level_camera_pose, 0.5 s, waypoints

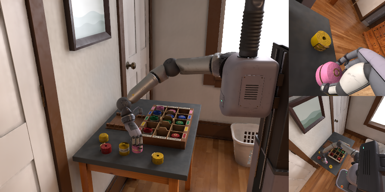R -45 622 975, 0 100 0, 48 0 -88, 28, tips 13 11 105, 13 66 105, 5 37 57, -8 34 52. Base. Camera 679, -1 36 93, 100 2 0
R489656494500600500548500412028t500500500i500500500m500500500r500500500 B500500500

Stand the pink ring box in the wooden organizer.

R503644515500600500515500401014t501510499i501490499m500501496r500501497
